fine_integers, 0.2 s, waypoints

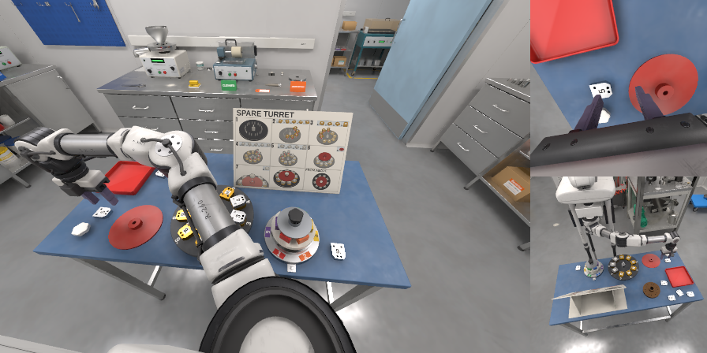R 522 589 76, -1 -1 -100, 7 -100 1, 58. Base. Head 8 46. Camera 250 12 554, 69 10 -72, 14 -99 0
52218,58857,7550,31274,1150,-187,5784,0,0,0,1431,8025

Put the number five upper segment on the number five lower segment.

51824,62224,4750,31361,1025,-113,5784,5,-12,-1,1431,8024
